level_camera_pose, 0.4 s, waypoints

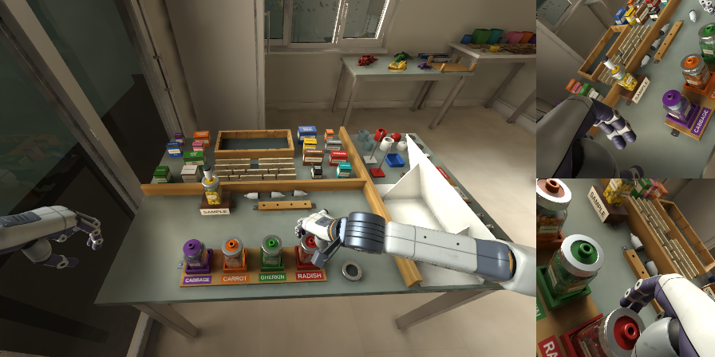R 124 577 296, 2 100 0, -57 1 82, 68, tips 15 5 124, 24 88 126, 6 88 125, -10 41 65, -22 39 59. L -360 396 187, 0 100 0, -47 0 -89, 26, tips 15 -26 124, 23 -67 125, 6 -67 125, -10 -40 66, -21 -39 60. Base. Camera 699, 0 72 70, 100 0 0
R531644324502600500443501582068t500500500i500500500m500500500r500500500l500500500 L410599297500600500453500411026t500500500i500500500m500500500r500500500l500500500 B500500500

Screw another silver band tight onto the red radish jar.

R531644324501600501404501527068t500501500r500500501 L410599297500600500454500411026t501500499
